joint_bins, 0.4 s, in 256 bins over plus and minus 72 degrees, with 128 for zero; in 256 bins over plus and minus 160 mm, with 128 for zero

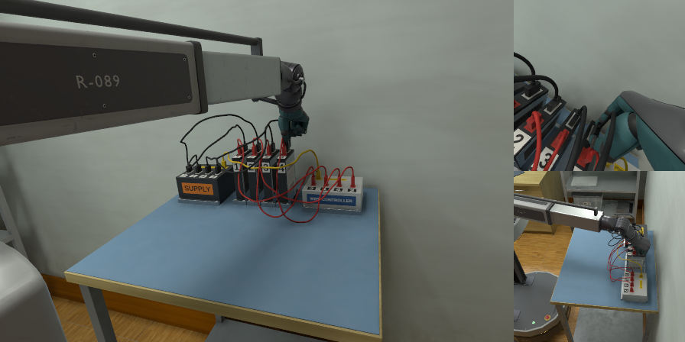R joints 11 87 236 14 -52 -13, 862 -97 167, -1 11 -99, 100 -1 -1, 0, tips 14 33 122, 15 65 123, 7 32 70, -8 29 63, -17 31 56. Torso joints 700. Base. Camera 3 -329 386, 88 35 -31, 34 -94 -9

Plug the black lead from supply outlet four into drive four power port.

128 128 126 128 129 128 0 127 126 130 127 130 130 128 128 127 128 128 128 128 128 128 128 128 128 128
